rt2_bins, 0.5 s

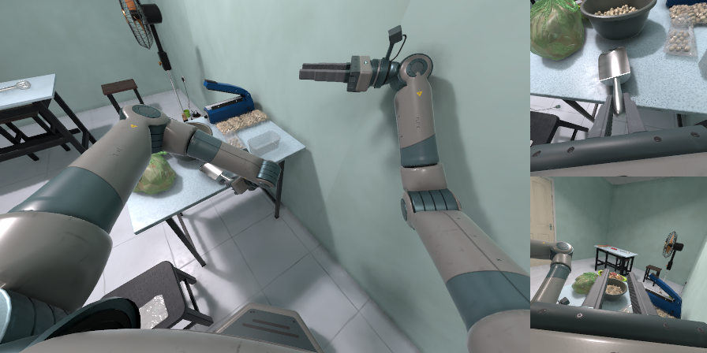R 723 -2 416, 14 99 -7, 99 -14 1, 38. L 602 237 27, 37 65 -67, 87 -49 0, 21. Camera 135 13 603, 66 11 -74, 17 -99 0

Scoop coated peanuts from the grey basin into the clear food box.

0 135 132 115 118 133 120 179 135 129 194 130 131 123 254
